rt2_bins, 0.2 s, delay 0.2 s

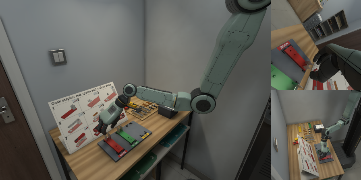R 522 320 875, 39 -1 -92, -1 100 -1, 37, tips 20 28 149, 31 84 149, 8 85 150, -13 48 79. Base. Camera -30 630 1383, 66 -63 -41, -70 -71 -2

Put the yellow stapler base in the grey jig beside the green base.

0 141 87 132 128 133 105 173 128 128 128 128 128 128 128 128 128 128 128 128 128 128 128
